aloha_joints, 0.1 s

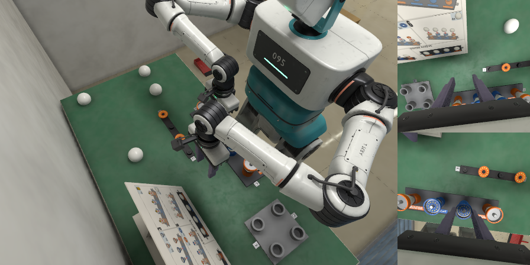R joints 105 25 -105 131 -85 74 -77, 284 -67 96, 0 0 -100, 0 -100 0, 48. L joints 94 26 -87 100 -86 94 -106, 440 80 148, 0 0 -100, 0 -100 0, 54. Torso joints 359. Base. Camera 639 329 848, -30 -44 -85, -84 54 1
[1.645, 0.459, -1.527, 1.741, -1.496, 1.638, -1.856, 0.42, 1.835, 0.434, -1.839, 2.279, -1.484, 1.298, -1.337, 0.37, 0.359, 0.000, 0.000, 0.000]

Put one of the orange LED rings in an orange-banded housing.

[1.645, 0.458, -1.527, 1.741, -1.496, 1.638, -1.856, 0.42, 1.854, 0.445, -1.815, 2.279, -1.449, 1.315, -1.352, 0.42, 0.359, 0.000, 0.000, 0.000]
